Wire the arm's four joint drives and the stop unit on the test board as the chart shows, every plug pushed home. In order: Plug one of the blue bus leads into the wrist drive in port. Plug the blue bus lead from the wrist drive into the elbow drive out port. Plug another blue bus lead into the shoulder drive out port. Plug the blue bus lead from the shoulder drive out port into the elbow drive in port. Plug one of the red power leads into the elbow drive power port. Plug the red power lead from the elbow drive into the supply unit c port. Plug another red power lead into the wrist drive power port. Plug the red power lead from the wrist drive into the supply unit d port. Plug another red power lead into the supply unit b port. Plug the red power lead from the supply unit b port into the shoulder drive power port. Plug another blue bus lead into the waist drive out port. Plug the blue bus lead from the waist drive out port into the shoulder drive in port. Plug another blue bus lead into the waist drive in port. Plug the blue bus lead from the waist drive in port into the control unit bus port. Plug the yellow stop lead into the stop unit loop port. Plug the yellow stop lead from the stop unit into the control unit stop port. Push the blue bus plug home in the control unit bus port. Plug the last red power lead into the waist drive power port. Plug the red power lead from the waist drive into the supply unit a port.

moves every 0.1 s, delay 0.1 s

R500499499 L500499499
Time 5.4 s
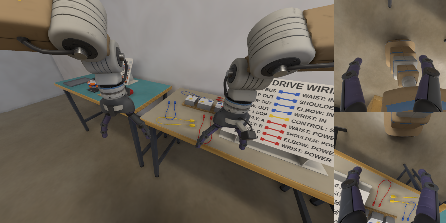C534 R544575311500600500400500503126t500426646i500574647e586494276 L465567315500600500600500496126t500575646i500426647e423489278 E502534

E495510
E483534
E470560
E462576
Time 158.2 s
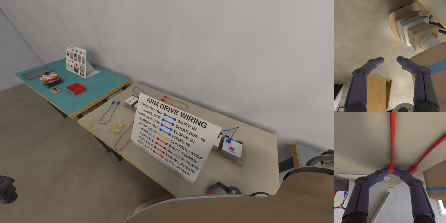C547 R550662272442575531453500412006t500489645i500511646e625575274 L422562256504598478600496501028t500523646i500478647e381491231 E482546

R503477497498500500500
R504478503493502499500t500526485i500460473
R504485509488505497500t500525486i500461475
R505495511485507496500t500528483i500458470
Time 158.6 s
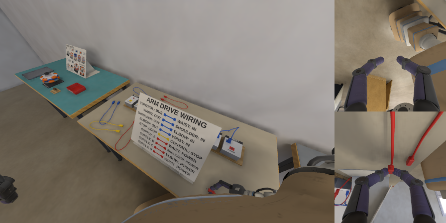C546 R552655272444578527451495413006t500489645i500512646e628568275 L422562256504598478600496501028t500523646i500478647e381491231 E482546

R506502510484507495500t500531480i500455465
R507505508484508494500
R508504505484509493500
R509502503484511493500
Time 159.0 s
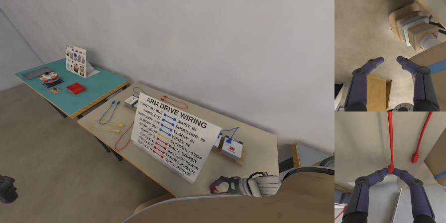C547 R555656276453587514440480423006t500489645i500512646e630560279 L422562256504597478600496501028t500523646i500478647e381491231 E482546

R508499501485511493500
R507498499486511493500
R507497499486512493500
R507495499486513493500
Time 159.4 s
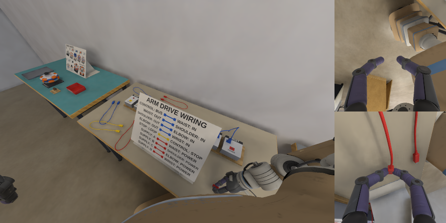C547 R559657276463593501426472439006t500489645i500512646e629556283 L422562256504598478600496501028t500523646i500478647e381491231 E482546

R506494498487514493500
R506493499487515493500
R506492499486517493500
R507490501485520494500
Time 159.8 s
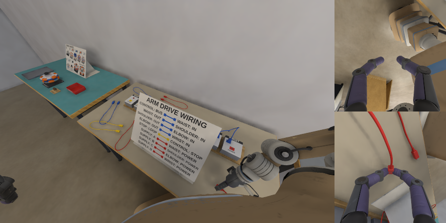C547 R562654276472595490412470463006t500489645i500512646e628555286 L422562256504598478600496501028t500523646i500478647e381491231 E482546

R508488504484523494500
R510486508482528495500
R512484513481532496500
R515484519481535498500
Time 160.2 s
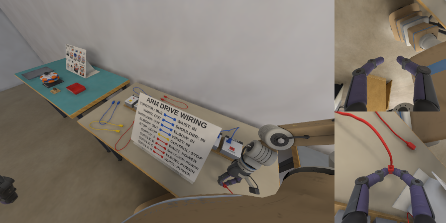C547 R566650278473594479404473500006t500489645i500512646e628551287 L422562256504598478600496501028t500523646i500478647e381491231 E482546

R517483525481537500500
R519483530483537503500
R520484534485536505500
R523484538486537507500
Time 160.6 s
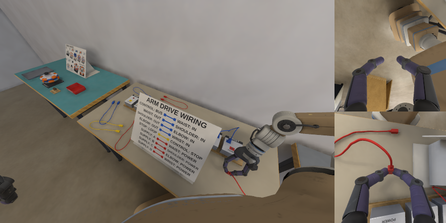C547 R574642291457586472423482562006t500489645i500512646e632545282 L422562256504598478600496501028t500523646i500478647e381491231 E482546

R525483542486538509500
R527483543488537511500
R527484543490536511500
R524488537492531511500
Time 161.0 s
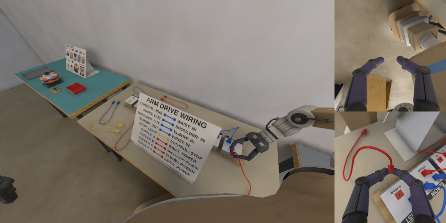C547 R584635310433573487471491595006t500489645i500512646e634541278 L422562256504598478600496501028t500523646i500478647e381491231 E482546

R519495528494524509500
R511504516497514506500
R504510507499507503500
R500507501
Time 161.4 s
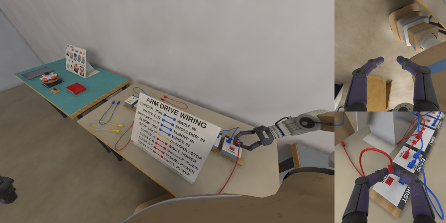C547 R591634321424565502500498600006t500489645i500512646e633543278 L422562256504598478600496501028t500523646i500478647e381491231 E482546

Rt500526485i500460472
Rt500521490i500466480
Rt500515493i500474486
R500500499t500514494i500476488
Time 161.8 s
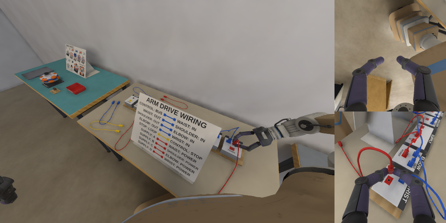C547 R591636322424564503503498600006t500489645i500512646e633544279 L422562255504598478600496501028t500523646i500478647e381491231 E482546

R503507499500501499500
R505514498500501498500
R505515497500500498500
R504512497500500498500
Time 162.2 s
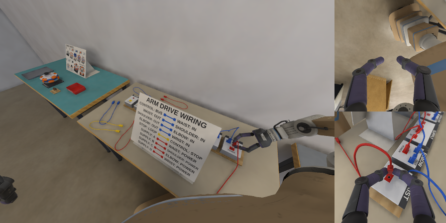C547 R593640322425566504503498600007t500488646i500511646e632545280 L422562256504598478600496501028t500523646i500478647e381491231 E482546

R502508498
R500506498
R500505499
R500504499
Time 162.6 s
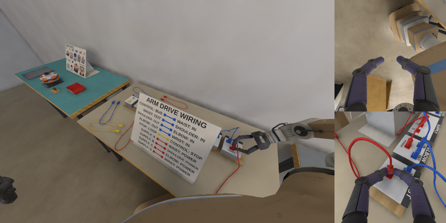C547 R594644321425566504503498600007t500488646i500511646e631548282 L422562255504598478600496501028t500523646i500478647e381491231 E482546

R499504499
R499504499t500517492i500474486
Rt500520489i500469482
Rt500524487i500465478
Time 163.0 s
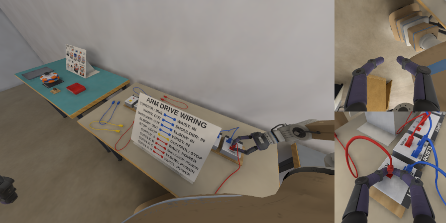C547 R594646322425566504503498600007t500488646i500511646e631550283 L422562256504598478600496501028t500523646i500478647e381491231 E482546

Rt500526485i500461474
Rt500529483i500458470
R499501499t500532480i500455465
R497505499
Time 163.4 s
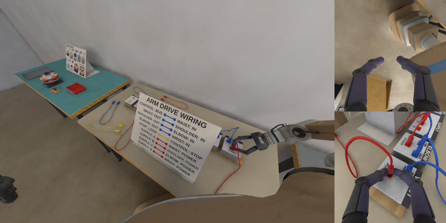C547 R594646322425566504503498600006t500489645i500511646e631550283 L422562256504598478600496501028t500523646i500478647e381491231 E482546

R496508499t500531480
R496510499
R495510499
R496507498
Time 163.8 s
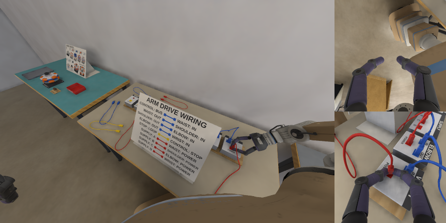C546 R594648322425566504503497600005t500489644i500511645e630552284 L422562256504598478600496501028t500523646i500478647e381491231 E482546

R497507498
R498507498
R499506498
R500504499
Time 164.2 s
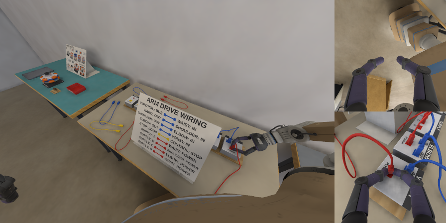C546 R594648322425566504503497600005t500489644i500511645e630552284 L422562256504598478600496501028t500523646i500478647e381491232 E482546

R500501499
hold
R499501499
hold
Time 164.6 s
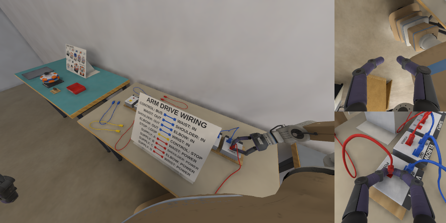C547 R594648322425566504503498600005t500489644i500511645e630551284 L422562256504597478600496501028t500523646i500478647e381491231 E482546

hold
R500499499
R500497499
hold
Rt500525486i500464477
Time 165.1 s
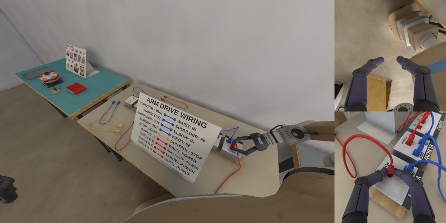C547 R594647321425567504503498600006t500489645i500511645e630551283 L422562256504597478600496501028t500523646i500478647e381491231 E482546

R500499499t500509496i500486494
R500500499t500499500i500501500
Rt500497500i500503500
Rt500495500i500504500
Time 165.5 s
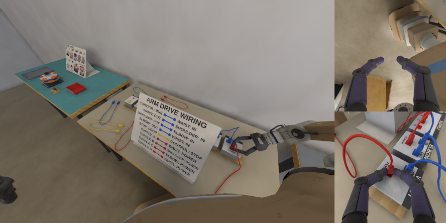C547 R594648321425566504503498600009t500487645i500513646e630551283 L422562256504598478600496501028t500523646i500478647e381491231 E482546

R502497499t500493500i500506500
R505492498t500493501i500506501
R512485498t500496501
R519479497
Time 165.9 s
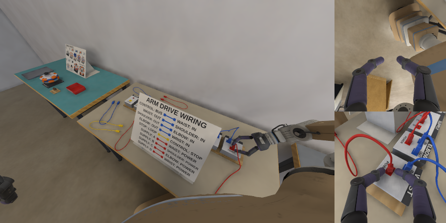C547 R596646321425567504503498600022t500480645i500519646e630550283 L422562255504597478600496501028t500523646i500478647e381491230 E482546

R522475497
R521476498
R512485498
R504494498
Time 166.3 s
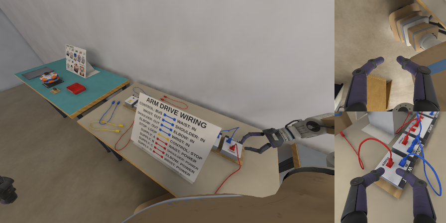C547 R605637321426567504504497600024t500479646i500520647e633545280 L422562256504598478600496501028t500523646i500478647e381491231 E482546

hold
hold
hold
hold
R500493498t500499500i500501500
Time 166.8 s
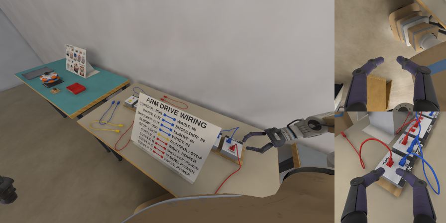C547 R606636321425567504503498600024t500479646i500520647e633545280 L422562256504597478600496501028t500523646i500478647e381491231 E482546

R501486497
R502480496
R501478496
R501480495
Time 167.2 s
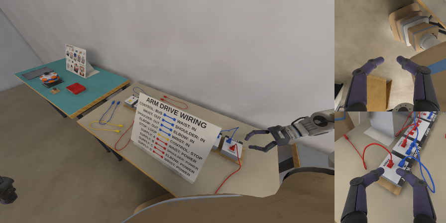C547 R607630320426567504503498600026t500478646i500521647e634542277 L422562255504597478600496501028t500523646i500478647e381491231 E482546

R500483496
R499490497
R499496498
hold
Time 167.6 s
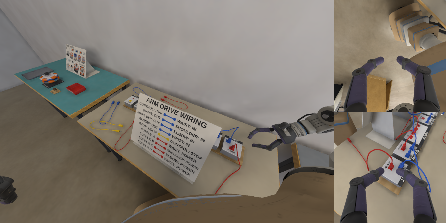C547 R607625319426567504503498600026t500478646i500521647e635538274 L422562256504598478600496501028t500523646i500478647e381491231 E482546

hold
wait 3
R498498498
hold
hold
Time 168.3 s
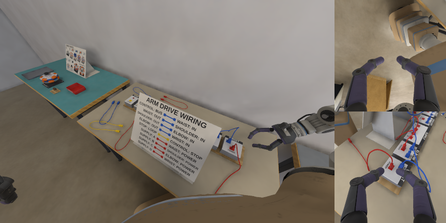C547 R607625319425567504503498600026t500478646i500521647e635538274 L422562256504598478600496501028t500523646i500478647e381491231 E482546

hold
B503502501
B512510501
B522518500
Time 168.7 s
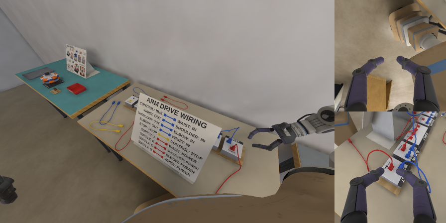C546 R606625319425566504503498600026t500478646i500521647e634538275 L422562256504598478600496501028t500523646i500478647e380491231 E482546

B528523500
B528523500
B522518500
B511509500
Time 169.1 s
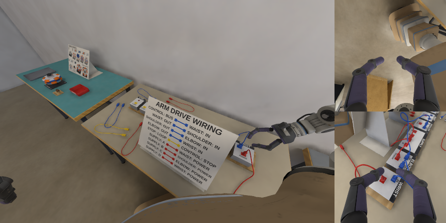C547 R606625319426567504503498600026t500478646i500521647e636538274 L421562256504597478600496501028t500523646i500478647e381491230 E482546

hold
hold
hold
hold
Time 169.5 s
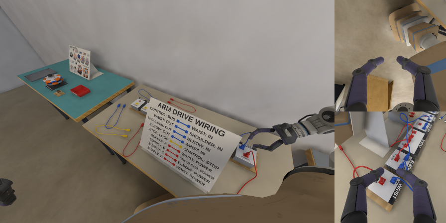C546 R607625319425566504503498600026t500478646i500521647e634538275 L422561255504598479600497501028t500523646i500478647e380491231 E482546

hold
hold
hold
hold
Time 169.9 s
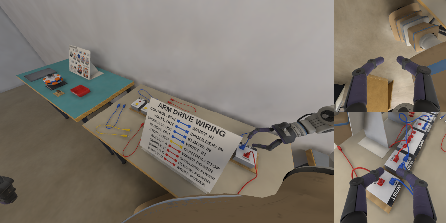C547 R607625319426567504503498600026t500478646i500521647e635538274 L422562255504597478600496501028t500523646i500478647e381491230 E482546

hold
E499500
E485504
E457512
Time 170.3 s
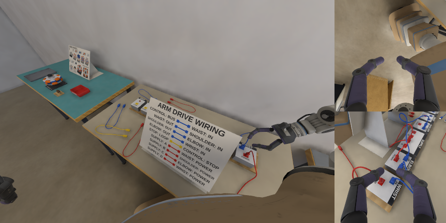C547 R607625319425567504503498600026t500478646i500521647e635538275 L422562256504598478600496501028t500523646i500478647e381491231 E482546

E423522
E393531
E375536
E375536
